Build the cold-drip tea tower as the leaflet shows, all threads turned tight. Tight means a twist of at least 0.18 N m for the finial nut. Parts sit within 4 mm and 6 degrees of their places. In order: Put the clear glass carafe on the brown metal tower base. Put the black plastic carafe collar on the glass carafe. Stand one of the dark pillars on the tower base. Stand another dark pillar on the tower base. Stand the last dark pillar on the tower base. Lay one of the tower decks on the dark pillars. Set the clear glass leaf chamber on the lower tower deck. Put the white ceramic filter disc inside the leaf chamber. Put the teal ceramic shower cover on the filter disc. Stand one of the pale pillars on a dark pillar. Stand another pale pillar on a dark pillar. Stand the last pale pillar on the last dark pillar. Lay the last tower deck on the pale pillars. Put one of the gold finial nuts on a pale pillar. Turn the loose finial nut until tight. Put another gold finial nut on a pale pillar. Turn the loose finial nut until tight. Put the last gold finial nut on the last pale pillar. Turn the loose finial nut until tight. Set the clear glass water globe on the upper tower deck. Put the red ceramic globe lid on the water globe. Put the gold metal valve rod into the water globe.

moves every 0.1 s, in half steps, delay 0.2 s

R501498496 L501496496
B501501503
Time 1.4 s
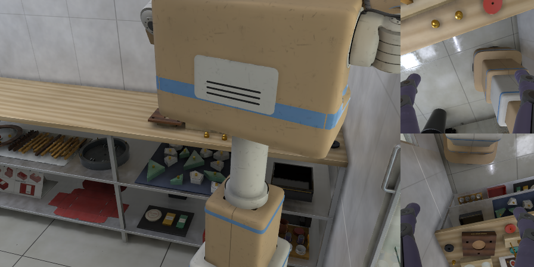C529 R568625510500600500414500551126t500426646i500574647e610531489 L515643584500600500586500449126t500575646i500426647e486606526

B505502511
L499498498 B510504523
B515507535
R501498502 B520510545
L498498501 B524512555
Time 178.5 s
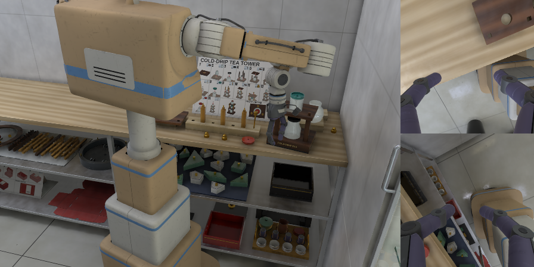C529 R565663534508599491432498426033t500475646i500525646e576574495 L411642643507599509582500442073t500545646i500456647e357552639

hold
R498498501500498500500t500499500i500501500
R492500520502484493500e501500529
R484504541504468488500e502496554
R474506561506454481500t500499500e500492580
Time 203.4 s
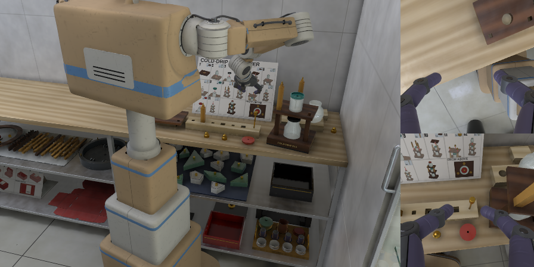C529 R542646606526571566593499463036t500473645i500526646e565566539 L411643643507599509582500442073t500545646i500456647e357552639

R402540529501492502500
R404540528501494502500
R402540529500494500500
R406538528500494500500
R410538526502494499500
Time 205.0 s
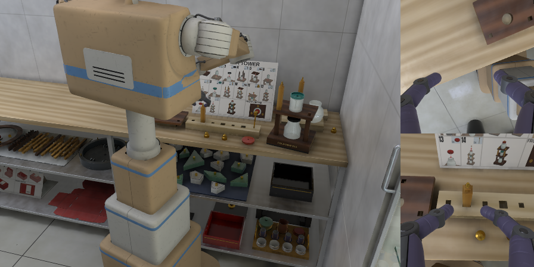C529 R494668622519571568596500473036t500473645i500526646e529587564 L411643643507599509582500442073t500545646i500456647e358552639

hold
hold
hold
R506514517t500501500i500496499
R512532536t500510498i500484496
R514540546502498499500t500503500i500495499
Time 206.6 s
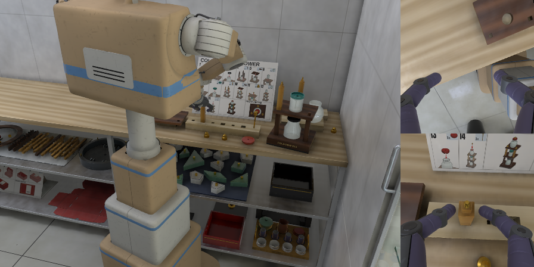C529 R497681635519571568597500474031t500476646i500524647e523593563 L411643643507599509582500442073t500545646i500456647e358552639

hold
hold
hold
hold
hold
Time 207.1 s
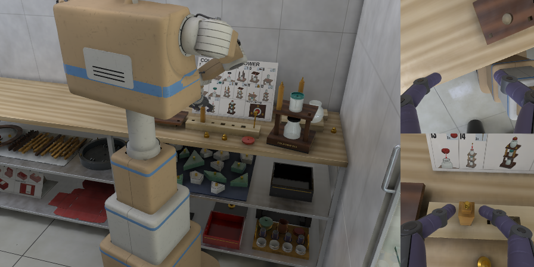C529 R497681635519571568597500474031t500476646i500524647e523593563 L411643643507599509582500442073t500545646i500456647e358552639

hold
Rt500503500i500497500
Rt500506500i500494500
hold
Rt500506500i500494500
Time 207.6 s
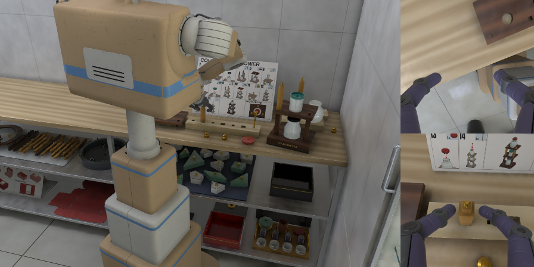C529 R497681635519571568597500474029t500477646i500523647e523593563 L411643643507599509582500442073t500545646i500456647e358552639

Rt500506500i500494500
Rt500506500i500494500
Rt500503499i500496499
Rt500512494i500481491
Rt500522489i500467482
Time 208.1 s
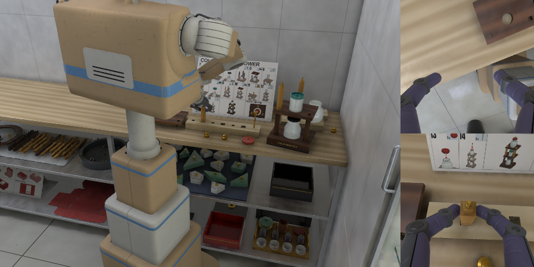C529 R497681635519571568597500474016t500484647i500517648e523593563 L411643643507599509582500442073t500545646i500456647e358552639

Rt500526486i500462477
hold
R499482498t500526486
R501462497
R501448497
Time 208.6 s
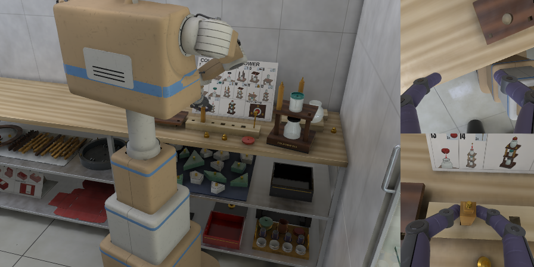C529 R497681635519571568597500474013t500486646i500515646e523592564 L411643643507599509582500442073t500545646i500456647e358552639

R501444496
R504444494
R510446492
R526450485
R547452476
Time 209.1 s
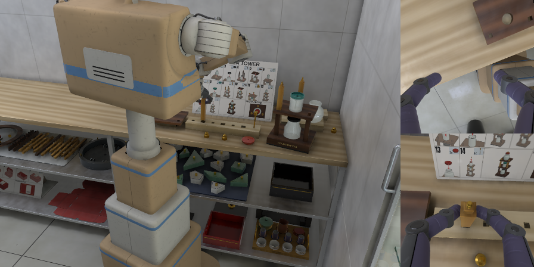C529 R498668635518571568597500474013t500486645i500515646e530585564 L411643643507599509582500442073t500545646i500456647e358552639

R563450468
R572446463
R576442462
R576442462
R574444462
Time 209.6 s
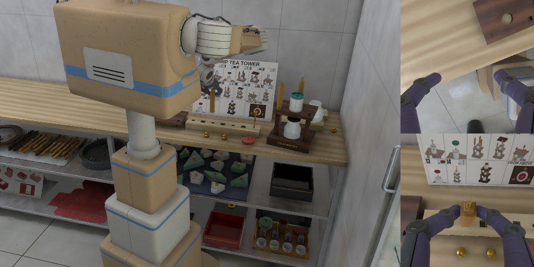C529 R512655628518570569597500474013t500486645i500515646e547575557 L411643643507599509582500442073t500545646i500456647e358552639

R568446464
R554458471
R539468478
R523482486
hold
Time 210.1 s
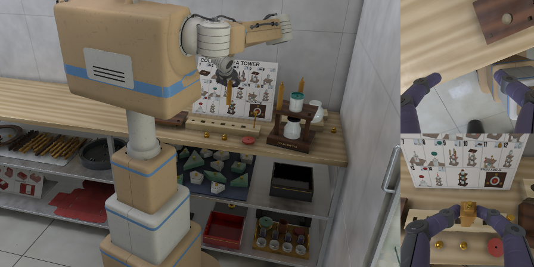C529 R529642620518570569597500474013t500486645i500515646e561565546 L411642643507599509582500442073t500545646i500456647e357552639

hold
hold
hold
B501494501
B504481502
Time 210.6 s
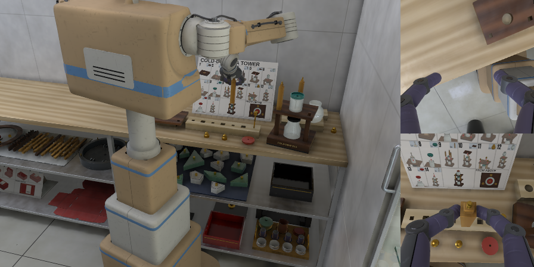C529 R531641619519571568597500474013t500486645i500515646e561564545 L411643643507599509582500442073t500545646i500456647e357552639

B507466503
B510454504
B511449504
B511449504
B509456503
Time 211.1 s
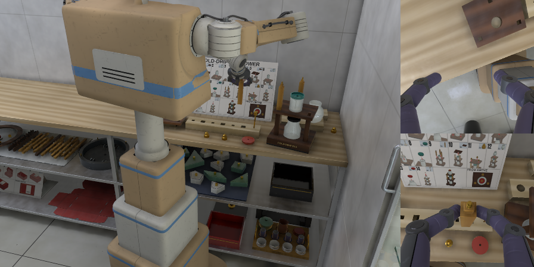C529 R545641615518571569597500475013t500486645i500515646e579564540 L425642638507599509582500443073t500545646i500456647e375552633

B506471502
hold
hold
hold
hold
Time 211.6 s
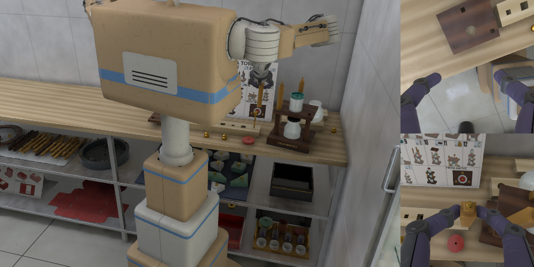C529 R560641610517571569597500476013t500486645i500515646e590564538 L439642632506599510582500443073t500545646i500456647e384552628

hold
hold
hold
hold
hold
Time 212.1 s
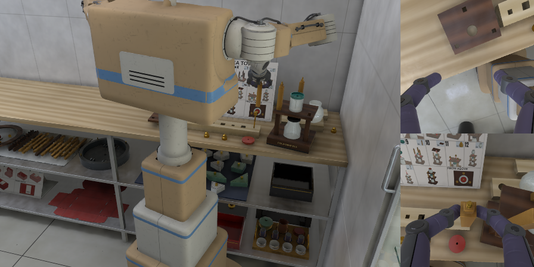C529 R559641610517571569597500475013t500486645i500515646e591564537 L439642633507599509583500444073t500545646i500456647e385552628

hold
R502494493
R514484472500504500500
R525470448500506500500
R539458425500508500500
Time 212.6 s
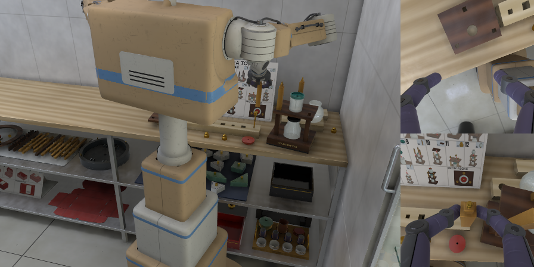C529 R559640610518571569597500475013t500486645i500515646e591563536 L438643633507599509583500444073t500545646i500456647e385552628

R550454415500510500500
R570460417500512500500
R584472429497514499500
R600486445497514499500
R607494461498512501500
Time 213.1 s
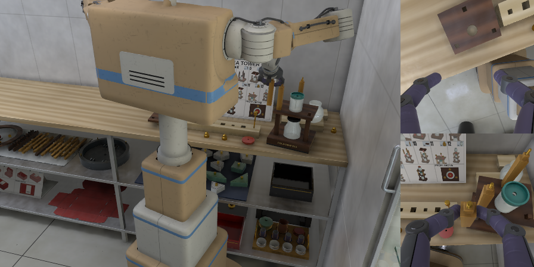C529 R572631591523570567595500467013t500486645i500515646e602557517 L438642633507599509583500444073t500545646i500456647e385552628

R612498483500512500500e520510403
R610498503500512500500
R597502515499510498500
R581510518499508498500
R550522511
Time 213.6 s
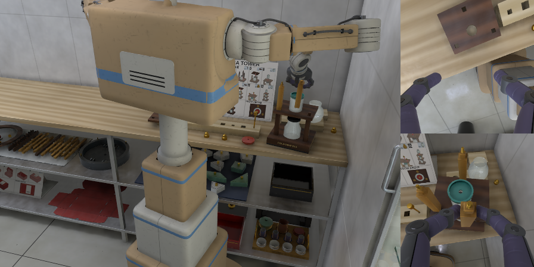C529 R601630586530571563590500457013t500486645i500515646e607559496 L438642633507599509583500444073t500545646i500456647e385552628

R523530505500504500500t500525487i500462477
R506522498
hold
hold
hold
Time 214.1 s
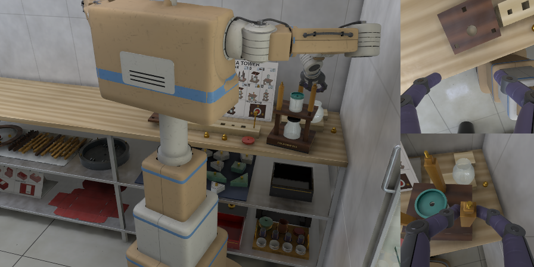C529 R611636588533572561589499454013t500486646i500515646e607562496 L438642633507599509583500444073t500545646i500456647e385552628

hold
hold
R498498501
R496496501
hold
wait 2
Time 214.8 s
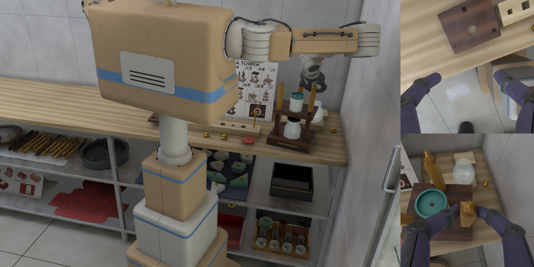C529 R610636589533572561589499454013t500486646i500515646e606562497 L438642633507599509583500444073t500545646i500456647e385552628

R499500498502500499500
R499504498501502497500
R499508498501502497500
R497510499
R499510498
R499508498
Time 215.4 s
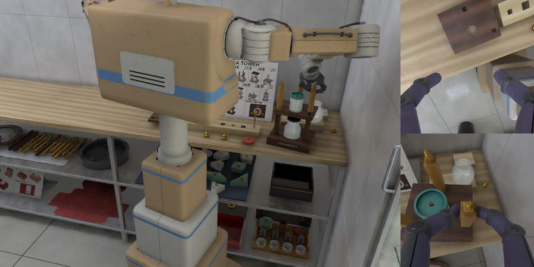C529 R610638589534571562588499453013t500486646i500515646e606563497 L438642633507599509583500444073t500545646i500456647e385552628

R499508498
R499510496
R499510496
R499508498
R499508498
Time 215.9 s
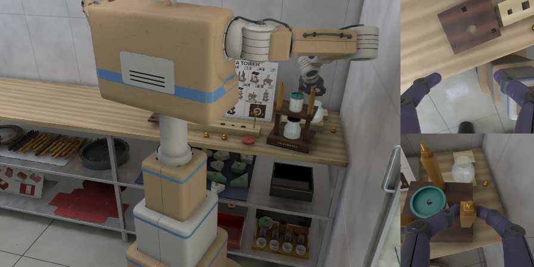C529 R610641589534571562588499453013t500486646i500515646e606565498 L438642633507599509583500444073t500545646i500456647e385552628

hold
R499496498
R499496498
hold
hold
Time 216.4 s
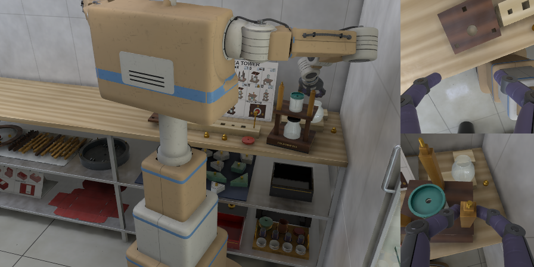C529 R610642589534571562588498453013t500486646i500515646e606565498 L438642633507599509583500444073t500545646i500456647e385552628

hold
hold
hold
Lt500506500i500494500
Lt500524498i500476498
Lt500542490i500456490
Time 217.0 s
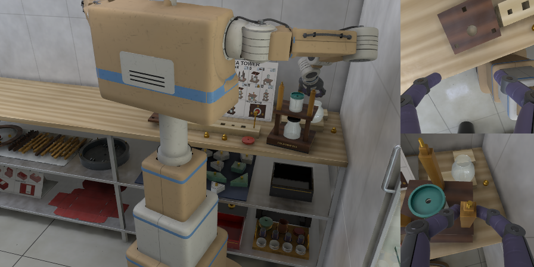C529 R611642589534571562588498453013t500486646i500515646e606565498 L438642633507599509583500444075t500546646i500455647e385552628

Lt500547482i500451483
Lt500534483i500463483
Li500480488
Lt500508493
Lt500505495
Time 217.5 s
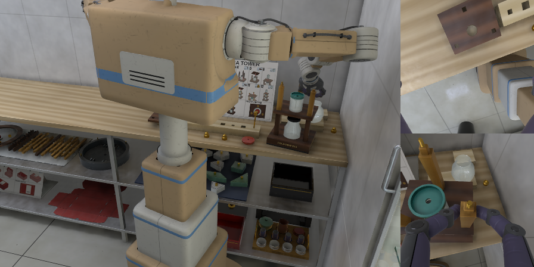C529 R611642589534571562588498453013t500486646i500515646e606565498 L438642633507599509583500444126t500597632i500400631e385552628

Lt500501498
Rt500521489i500467481 Lt500497502i500504503
Rt500509496i500485494 L503506503500486500500t500488510i500513509
Rt500499500i500501500 L509518508497468499500
Rt500497500i500503500 L513530515497452499500t500498501i500501500
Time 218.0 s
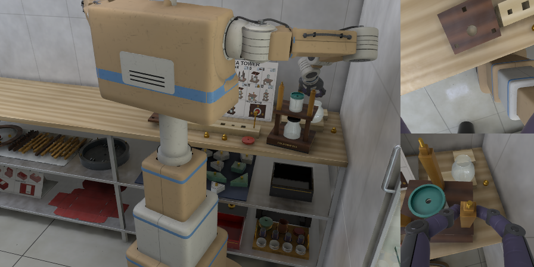C529 R610642589534571562588498453014t500485646i500515646e606565498 L439643633506599509584500446126t500598630i500402632e386552628

Rt500496500i500505500 L516536518497440499500t500497501i500505502
Rt500491500i500508500 L516538518495434497500t500497503
R497496497 L518540517495432497500t500495504i500505503
R491484486t500495500i500504500 L518540517497436499500
R485470473 L519540519497434499500
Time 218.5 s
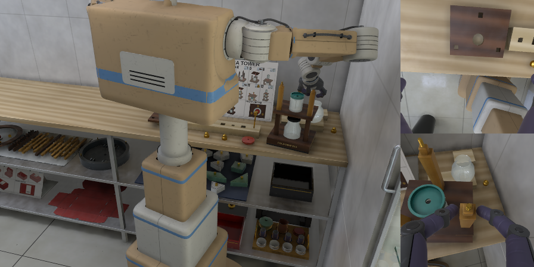C529 R610642589534571562588498453030t500476646i500523647e606565498 L443653638503600508600498496126t500589637i500412637e394558632

R480460464 L517540520497434497500
R478454459498500501500 L516540518497434497500e535526505
R483454453493500504500 L516540518497434497500
R492460448487500506500 L517540520497434499500
R505464436476500512500 L517540522497432499500
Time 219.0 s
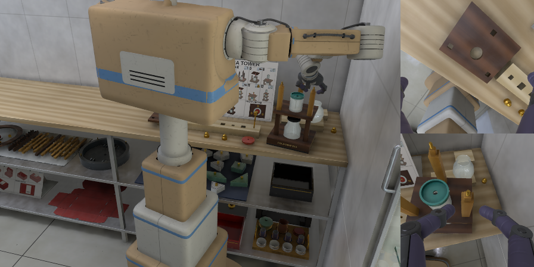C529 R606632580533572561588499453033t500475646i500524647e607561490 L448664643500600505585497553126t500588637i500412638e403565633

R514464426468500517500 L517538520497434497500
R518464419462502520500 L516538518497438497500
R516466419462502520500 L516536518497440497500
R511472436468502519500 L512528513497452499500
R507480456477500514500 L507520510499466498500
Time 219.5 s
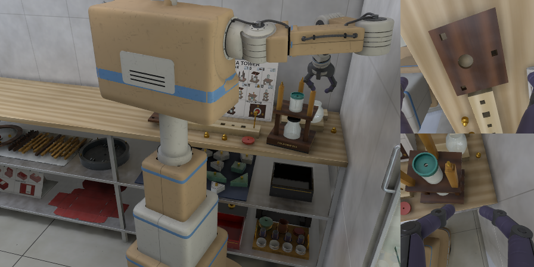C529 R609624561522589540588499453033t500475646i500524647e606554482 L453675648500600501541500591126t500588637i500412638e411575633

R503488476485500507500 L502510506500482500500
R501494489
hold
hold
R496496499
